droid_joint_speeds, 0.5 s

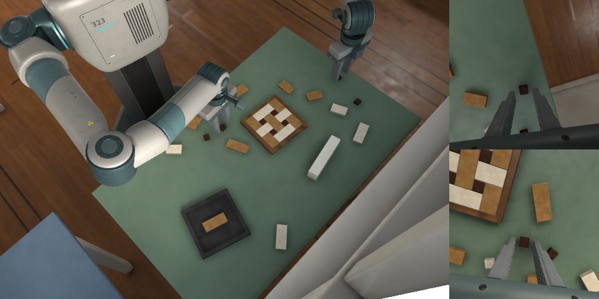R joints 90 -2 -103 111 -95 78 -82, 400 120 18, 0 0 -100, 28 -96 0, 35. L joints 109 82 -122 109 88 -77 29, 472 545 35, 0 0 -100, -4 100 0, 35. Torso joints 604. Base. Camera 951 -109 1096, -40 16 -90, 54 84 -8

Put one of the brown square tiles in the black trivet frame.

[0.00, 0.01, 0.00, 0.01, -0.01, -0.01, 0.01, 0.85, 0.00, 0.00, 0.00, 0.00, 0.00, 0.00, 0.00, 0.73, 0.000, 0.000, 0.000, 0.000]
